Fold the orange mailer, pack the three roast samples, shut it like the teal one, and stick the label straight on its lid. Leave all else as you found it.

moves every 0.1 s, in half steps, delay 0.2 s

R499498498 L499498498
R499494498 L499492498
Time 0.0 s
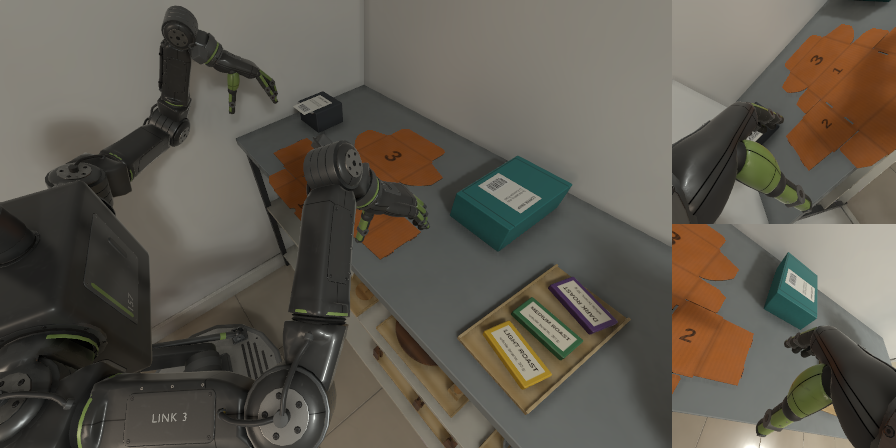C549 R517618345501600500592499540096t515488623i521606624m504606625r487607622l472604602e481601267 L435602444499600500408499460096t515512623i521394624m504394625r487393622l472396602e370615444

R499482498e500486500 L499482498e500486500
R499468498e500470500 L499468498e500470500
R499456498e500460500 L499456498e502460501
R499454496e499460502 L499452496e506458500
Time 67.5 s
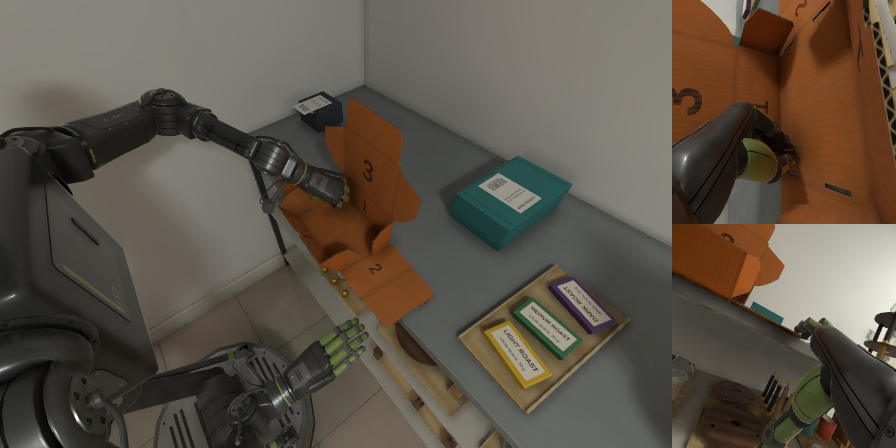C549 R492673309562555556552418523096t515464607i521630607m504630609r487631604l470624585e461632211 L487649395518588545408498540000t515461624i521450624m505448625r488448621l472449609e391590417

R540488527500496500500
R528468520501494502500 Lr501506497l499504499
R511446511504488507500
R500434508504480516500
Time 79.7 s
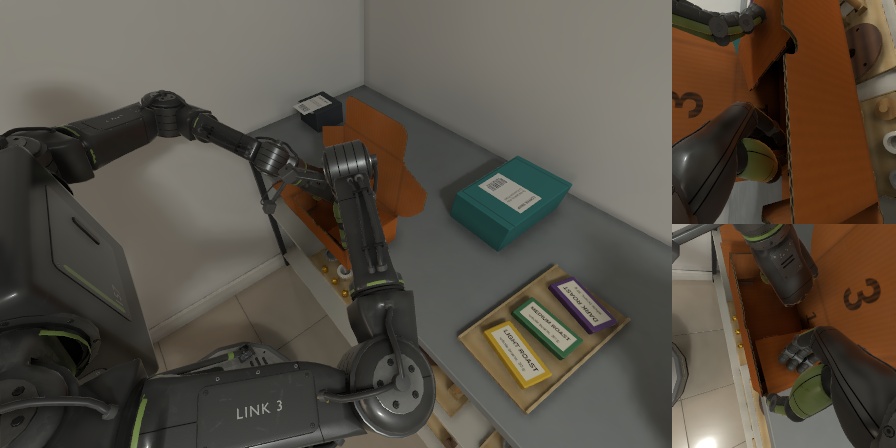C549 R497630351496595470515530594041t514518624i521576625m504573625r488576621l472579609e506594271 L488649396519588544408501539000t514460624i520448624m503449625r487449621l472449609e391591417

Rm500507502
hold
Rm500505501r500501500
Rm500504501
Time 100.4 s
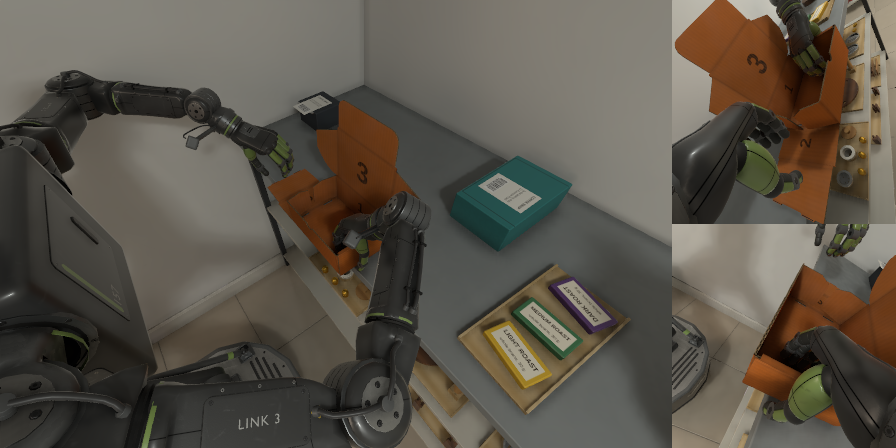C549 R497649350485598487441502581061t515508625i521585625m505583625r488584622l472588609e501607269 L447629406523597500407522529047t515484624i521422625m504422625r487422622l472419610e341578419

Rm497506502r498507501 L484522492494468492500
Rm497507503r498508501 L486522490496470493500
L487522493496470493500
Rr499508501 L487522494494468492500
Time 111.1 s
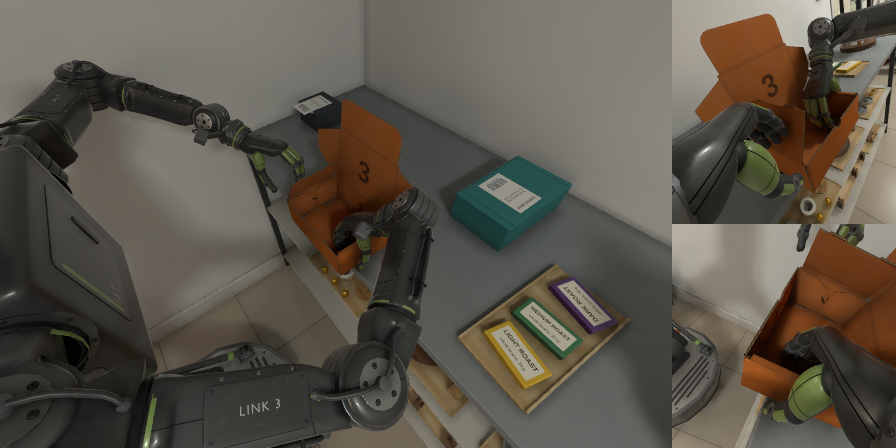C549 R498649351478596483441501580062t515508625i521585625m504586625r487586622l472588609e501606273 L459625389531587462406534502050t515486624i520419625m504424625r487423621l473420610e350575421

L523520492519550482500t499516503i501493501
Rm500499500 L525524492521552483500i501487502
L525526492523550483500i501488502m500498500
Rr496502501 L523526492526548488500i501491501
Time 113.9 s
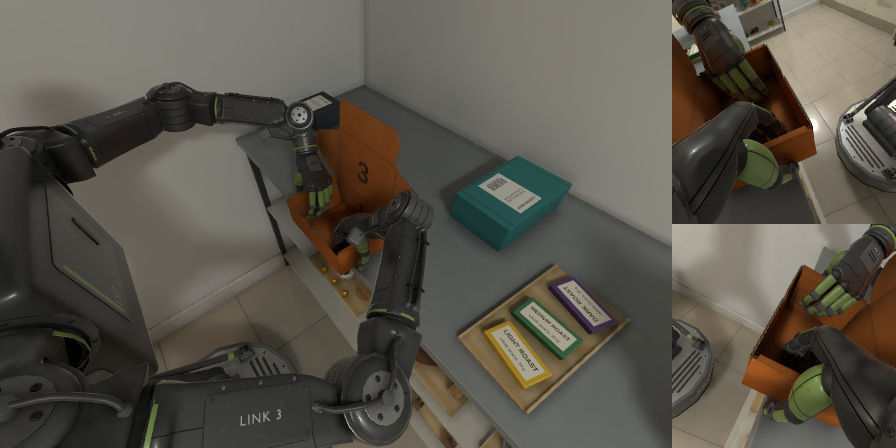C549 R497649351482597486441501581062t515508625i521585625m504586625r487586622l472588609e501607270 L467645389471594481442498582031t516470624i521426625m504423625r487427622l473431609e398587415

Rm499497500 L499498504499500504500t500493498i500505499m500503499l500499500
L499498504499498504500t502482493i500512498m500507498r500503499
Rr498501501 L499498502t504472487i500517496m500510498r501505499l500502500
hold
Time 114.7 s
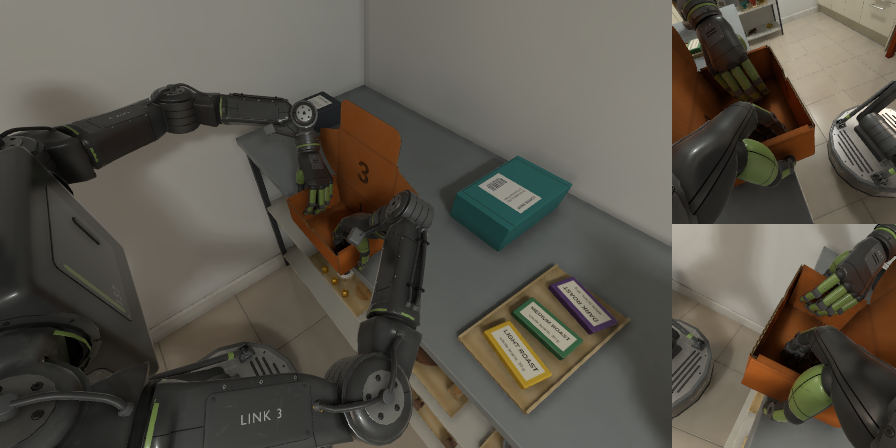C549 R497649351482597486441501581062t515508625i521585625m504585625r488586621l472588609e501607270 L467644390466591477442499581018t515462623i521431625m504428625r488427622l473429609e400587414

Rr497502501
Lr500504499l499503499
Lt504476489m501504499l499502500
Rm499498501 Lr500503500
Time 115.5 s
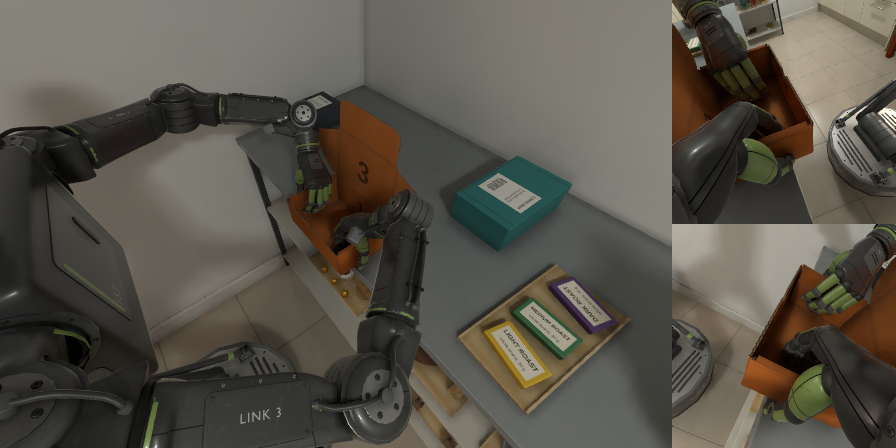C549 R497649351482597486441501581062t515508625i521585625m504585625r488585621l472588609e501607270 L466644390466591477442498581010t515459622i520435624m504433624r488432621l472433609e400587414

L503494495503500495500t504475488i499514496m500504499r500503499l500502500
Lm500504499r500503499
Rm498499501
Rr496503501 Li500513496m500504499l500502500
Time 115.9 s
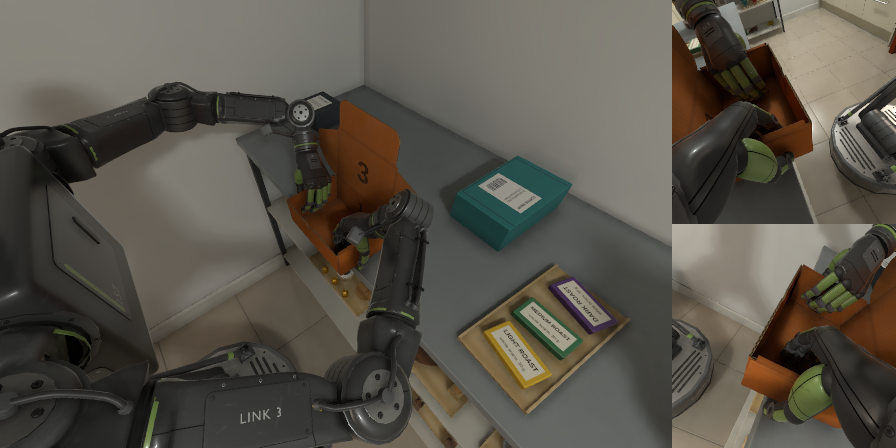C549 R497649351482597486441501581062t515508625i521585625m504585625r488586621l472588609e501607270 L466644391468592479441498581006t515457622i521437624m504436624r488435621l473435609e398587415

Rm498500501
Lt504476489
Rr497504501 Lt504475488r500501500
L508490494
Rm499500501 L508488494
L506488493r500502500
L506488491e502490501
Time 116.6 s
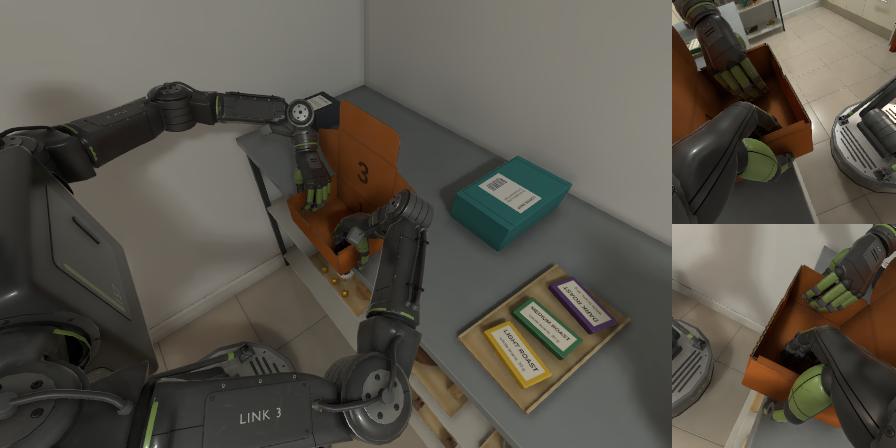C549 R497649351482597486441501581062t515508625i521585625m504585625r487586621l472588609e501607270 L466644391468593480441497581004t515457623i521438625m504437624r487437621l473437609e398587415

Lt504476488e506492500
Lr501503499
Rm499500502
hold
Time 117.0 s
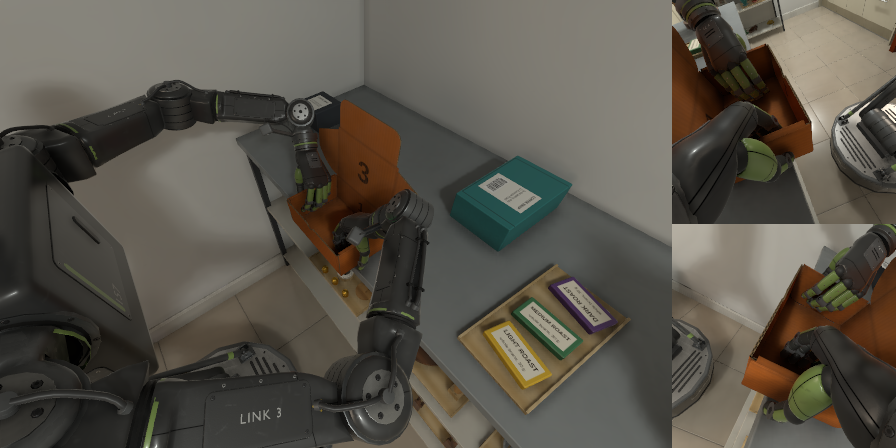C549 R497649351482597486441501581062t515508625i521585625m504585625r487586621l472588609e501607270 L466644390468593480441497581004t515457623i521438625m504437624r487437621l473437609e398586415

L506490493t504478490i500511496r500502500
L506492493498500499500t503484493i500508497m500501499r500501500
Rm499501501 L506494493496500501500t503487495i500507498
L506500493491502504500t502489496i499505498m501500500
Rr498502501 L504506493487502509500t502490496i500504498m500499500l499500500
L502516492484500512500t502491497i500503499
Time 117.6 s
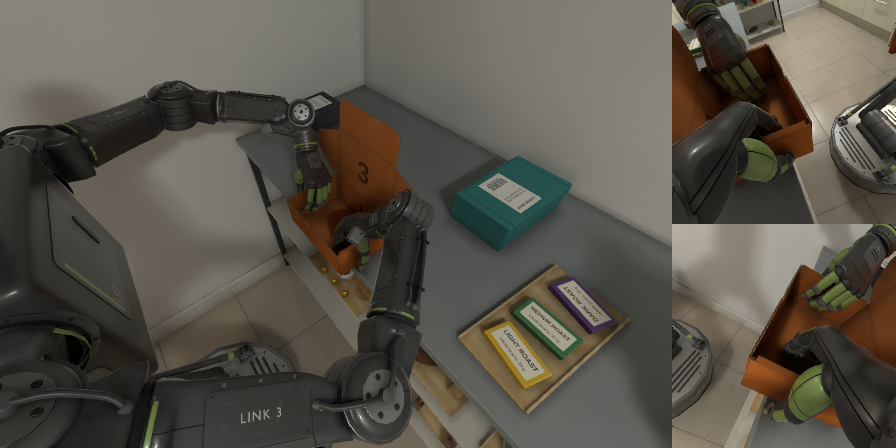C549 R498649351482597486441501581062t515508625i521585625m504585625r487587621l472588609e501606270 L466644390467592479441498581005t515458623i521438625m504437623r488437621l473437609e399586415

L502524492482500514500t502492497
Rr499501502 L500530494482500514500t501492497i500502500m500499501l500499500
R502528492490500499500m499501501 L497538495483500516500t501489496
L495540497485498519500
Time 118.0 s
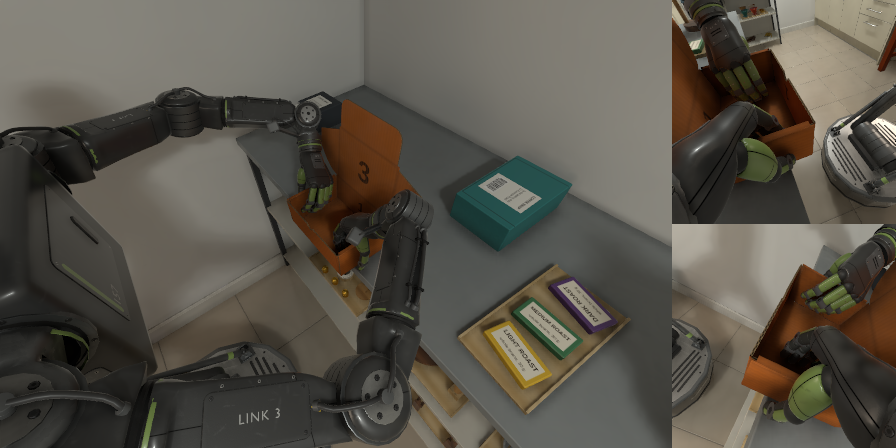C549 R498649351483597486441501581062t515508625i521585625m504585625r487588622l472588609e501606270 L467644390462588470442503581008t515461624i521440624m504436623r488438621l472438609e404589412

Rr500499501 L493542496487498519500t501488496
Ll501500500
Rr500498501 L491542495
Rr501498501
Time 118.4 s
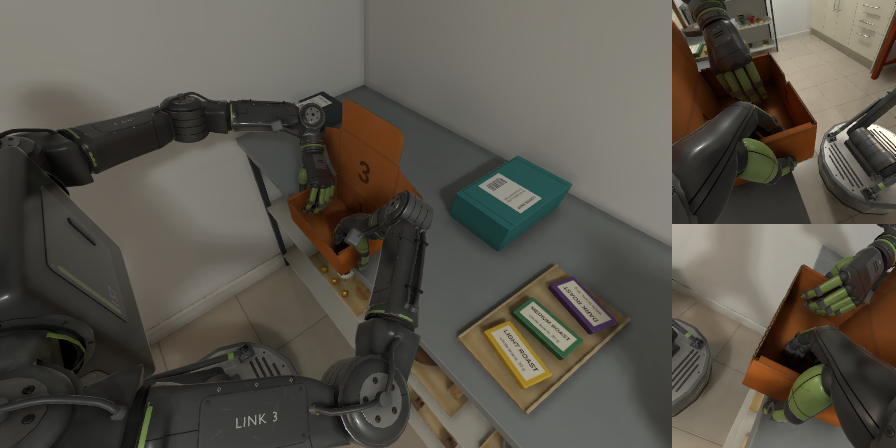C549 R498649351483598486442501581062t515508625i521585625m504586626r486588622l472588609e501607270 L468644390461586467444506583010t516463624i521441624m504435624r488438621l472437609e407591410

hold
Rr501497500
hold
R502526492t500504500i500495500m499495500r501495500l500496500 L489538495
R503514490t500511500i500488500m500488500r501488500l500489500 L489528495489494520500
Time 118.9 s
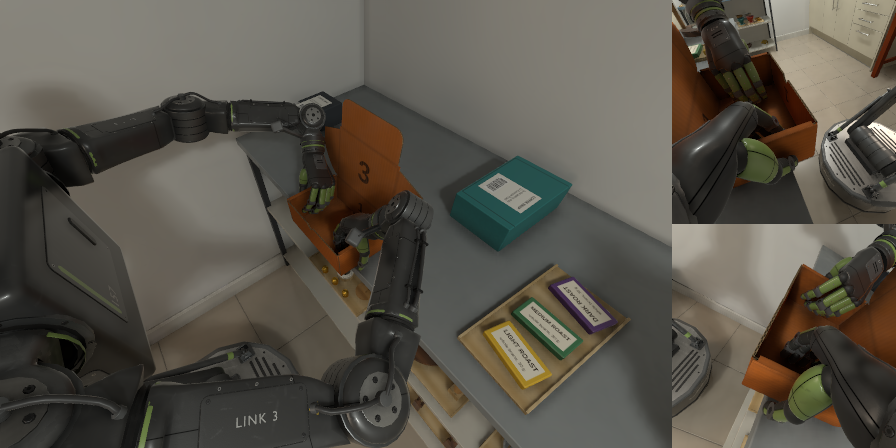C549 R498649351483598486442501581062t515508625i521585625m504586625r487588622l472588609e501607270 L468645390461587468444506583010t517463624i521441624m504435624r488438621l472437609e407591410

R503500488t500511500i500488500r501488500l500489500 L489518495492494516500
R506496487492500500500t500511500i500488500m500488500r500488500l500491499 L491514495498494508500
R504496486t500510500i500488500m500488500r500488500l500490500 L491512494505494497500e477494515
R500496485499500502500t500510500i500488500m500488500r500488500l500489500 L489510493513494489500t499491497
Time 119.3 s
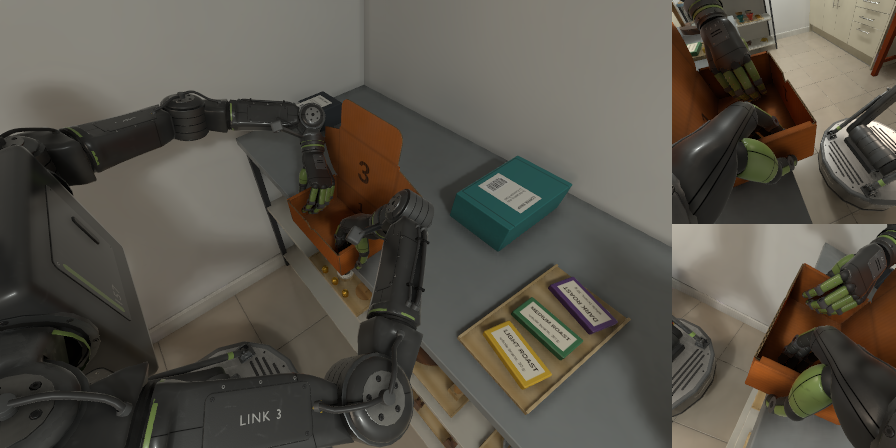C549 R498649350483597483442504581041t515518625i521574625m504575625r488578621l472577610e502606270 L468645390461587470444504583009t516462624i521440624m504435624r488438621l472437609e406590411

R498494485i500494500m500488500r500488500l500488500 L490508491517496484500
R498494485502502501500t500496500i500494500m500495500r500490500l500494500 L492504492517498482500i499504499l500501500
R499496487t500501500i500499500m500500499l500493500 L496500493517498482500
R501498488t501507498i500496499m500500499l500498500 L497500495512498487500i500505498
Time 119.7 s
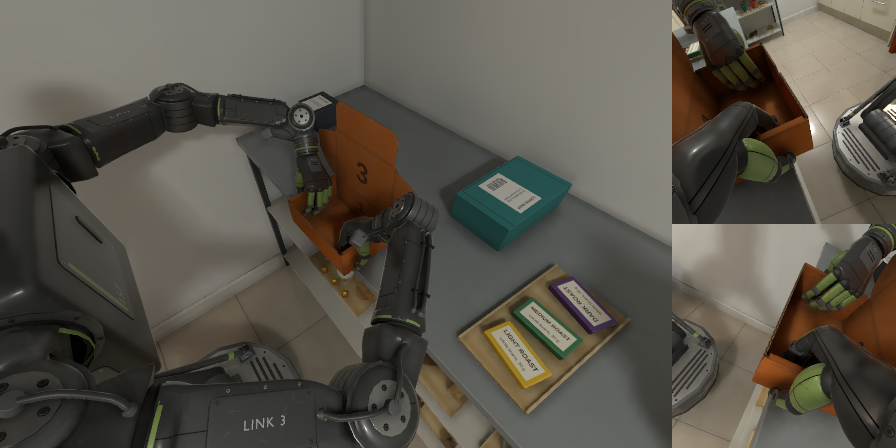C549 R498648347482597483442503581020t515527625i521562626m504561625r488564622l472564609e502606267 L467647390472594480443500582007t516459623i521438625m504435624r488438621l473437609e398587415

R501498490501500502500t501514497i500495498m500498499
R500498492t500506500i500498500m500497501 L499502498502500499500
R501498496t500499501
R508498500t500499500m500502500r500496500l500497500 L506500500500500500500t501494498
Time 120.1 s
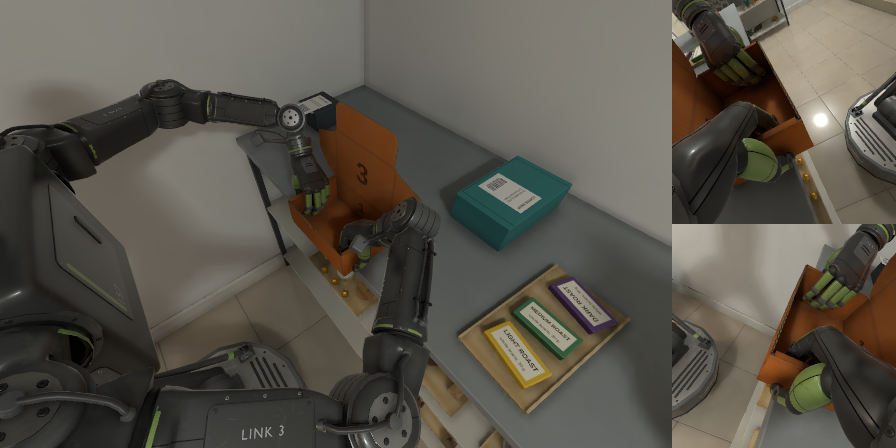C549 R499648345481597484442502582010t515533623i521557624m504560624r488559622l472560609e502607264 L467647389479597487442499581007t516458623i521438624m504435624r488438621l472438609e392586418

R518498503t501508498i500496499m500498499r500499500l501500500 L516502500
R534498505t501512497i500494498m500497499r500499499l500501500 L532502502
R548500507i499494498r500498499l500497500 L546500506
R554500508i499494498l500494500 L554500506i499505499
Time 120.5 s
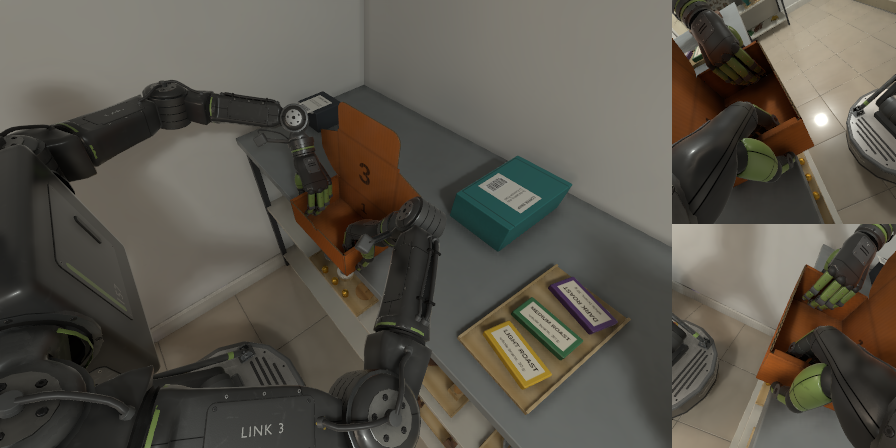C549 R501648345481597484442502581008t516535623i521557625m504559625r488558622l473560609e502606265 L469647390479597487442498581007t517458623i521438624m504435624r488438621l472438609e394586417

R552498508m500498499r500498499 L552502506500498500500t500495499
R532498502l501498499 L533500500e539498479
R510498501501500498500t500507498i500495499l501498499 L511500499t500494498
Ri500496499m500499500 Lm500501500
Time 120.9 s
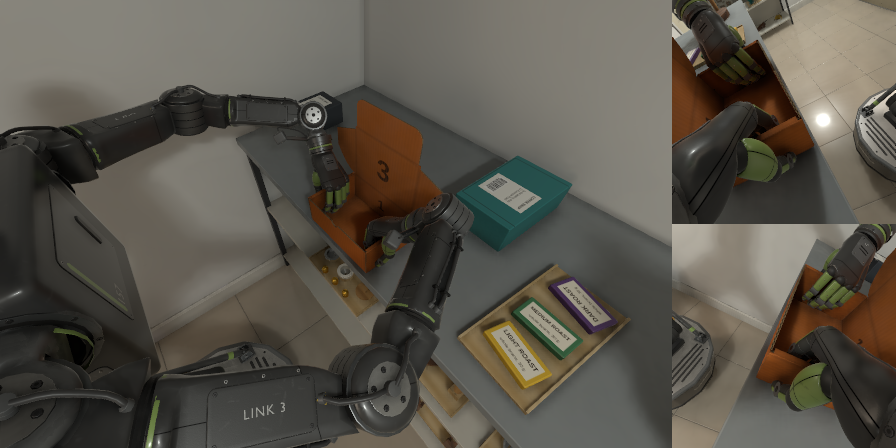C549 R513648347480597484442501581006t515535624i521555625m504557624r488557621l472557610e503603272 L480647391479597486441499581007t516459623i521438624m504435624r488438621l472438609e405587411

Rt500506498r500500501l500499500 Lt500497499i500504499m501500500r500499500
Rt500505499i500497499 Lt500496499
Rt500504499i500498499m501500500 Lt500495499i500505499
R499500498t500503499r500499500 Lt500493498m499501500
R497500495t500502499i500499499m500501500
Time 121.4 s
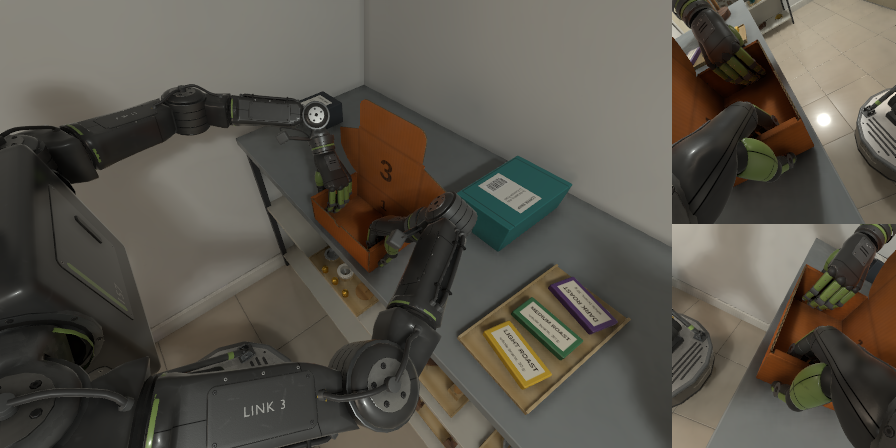C549 R513648347481597484442502581006t515535624i521555625m504557625r487558622l472557610e503602273 L481647391479597486441499581007t516459624i521438625m505436624r488437621l472438609e407586411

Ri500499500 Li500506498l500501500
Rt500504499i500498500 Lm500501500
Rt501508498i500496499m500499500r500498499
Ri500495499
R499498498t500504499i500497499r500499500 Lt500496499i500503499
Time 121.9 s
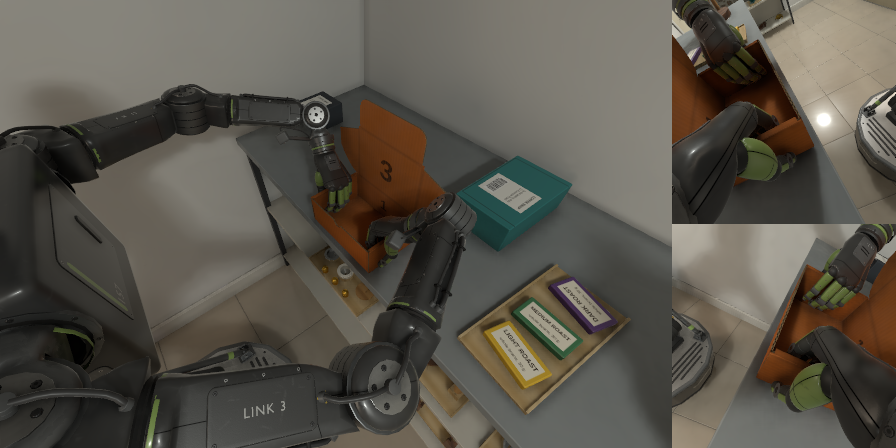C549 R513648347481597484442502581007t515535624i521556625m504558625r487557622l472557610e503603272 L481647391479597486441499581006t516459624i521439625m504437624r488437621l472439609e407586411

R499496498t500499500i499500500m500501500r500500501l500499500 L498498499t500499500i500501500
R499486498502500499500t500497500i500503500m500503500r500502500l500502500 L497486497503500497500t500502500i500498500m500498500r500498500l500498500
R499466498506498493500t500495500i500504500m500505500r500504500l499504500 L497466495504498493500t500504500i500496500m500495500r500496500l500497500
R500442494511500489500t500490500i500513500m500510500r500511499l500512500 L495442495507496487500t500515500i500491500m500490500r500490500l500489500
R500422492514502487500t500483501i500516500m500513500r501515500l500518500e517472461 L493424494509494482500t499523500i500481500m500485500r500489501l499484500
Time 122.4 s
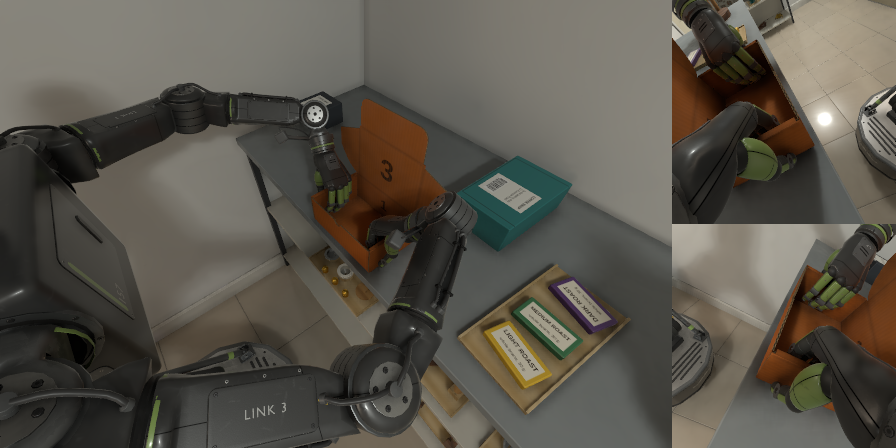C549 R513646346482597485442501581010t515533624i521557626m504559625r487558622l472558610e503603271 L481645391481597488441499581009t516460624i521437625m504436625r488436621l472438609e406586411

R503412488516506486500t500487501i500517500m500514501 L490410497510490478500i500488500m500490500r500490501l500485500e447454527
R504404485519510482500t500492500m500510500r500511500l501511499 L486400505512486476500i500495500e443446526
R504418485516512486500l501506499 L488416505510488480500r500497500
R500458492508506494500i500501500m500502500 L493458502
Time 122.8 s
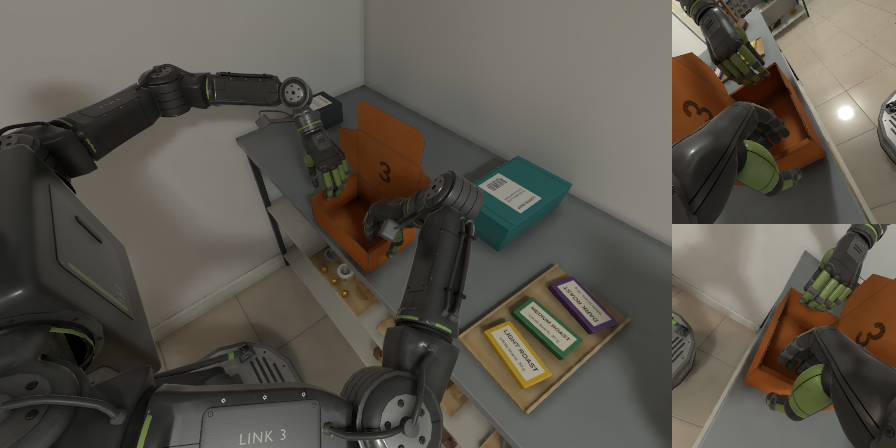C549 R514629345493600497444499583042t515518625i521575626m504574625r488573622l472576610e506597263 L480628391495600494436501577045t515481624i521421625m504422625r488424622l472421610e397578417

R501490498502502499500t500499500 L498490499501498498500
hold
L500500500
hold
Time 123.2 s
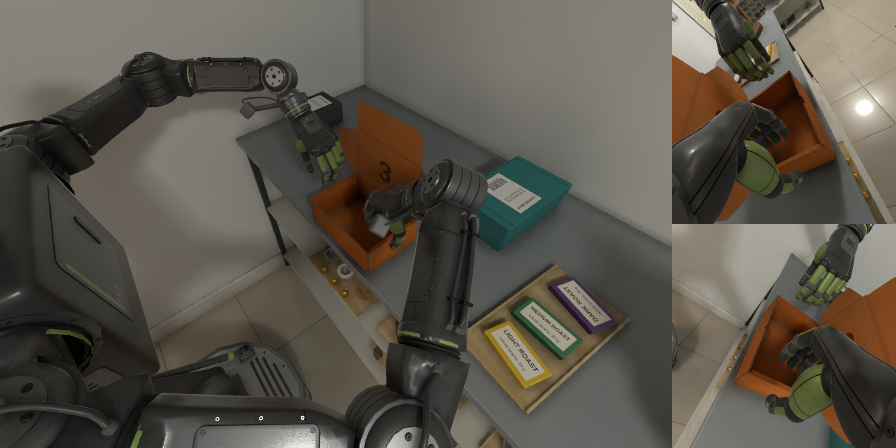C549 R515621344498600503448497585047t515516624i521578626m504578625r487579622l473580609e507594257 L479620392502600497433503574047t515484624i521422625m504422625r488422622l472419610e390573419

hold
R497496497
hold
hold
